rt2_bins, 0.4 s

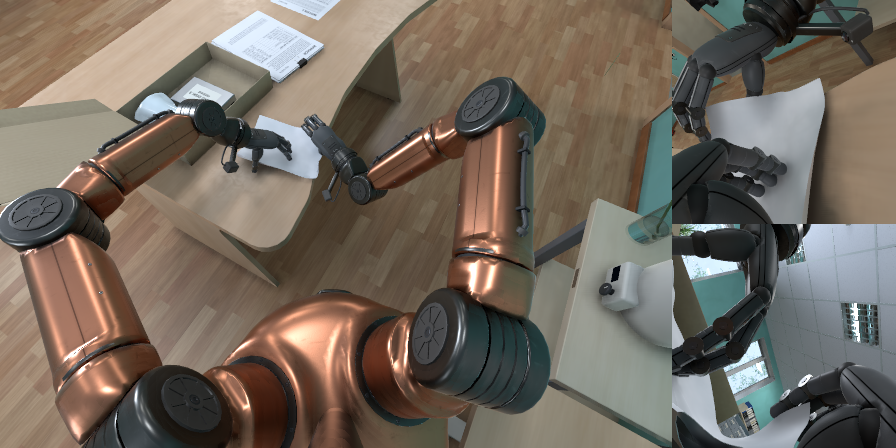R 591 -102 795, 84 16 -51, 41 42 81, 33, tips 13 17 105, 17 62 105, 3 63 105, -10 63 102. L 555 12 763, 1 1 -100, -21 98 1, 80, tips 12 7 104, 17 -85 105, 3 -86 105, -11 -86 102. Camera 40 -16 1402, 43 -12 -90, -26 -97 0

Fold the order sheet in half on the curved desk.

0 130 123 129 193 154 92 148 128 128 128 128 128 128 128 128 128 128 128 128 128 128 128 128 128 128 6 128 128 128 128 128 128 128 128 128 128 128 128
